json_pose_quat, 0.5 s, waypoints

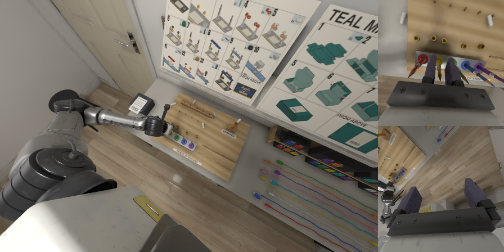R 300 -330 596, 0 0 -100, -39 -92 0, 94. L 340 278 149, 41 6 -91, 14 -99 0, 22. Base. Head 37 69. Camera 205 34 814, 29 22 -93, 60 -80 0
{"right": {"position": [0.300, -0.330, 0.596], "rotation": [0.002, 0.980, -0.200, 0.000], "gripper": 0.094}, "left": {"position": [0.340, 0.278, 0.149], "rotation": [0.015, -0.975, -0.067, -0.212], "gripper": 0.022}, "base": [0.000, 0.000, 0.000], "head": [0.645, 1.201]}

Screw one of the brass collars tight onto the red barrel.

{"left": {"position": [0.409, 0.308, 0.169], "rotation": [-0.023, -0.946, -0.286, -0.152], "gripper": 0.032}}
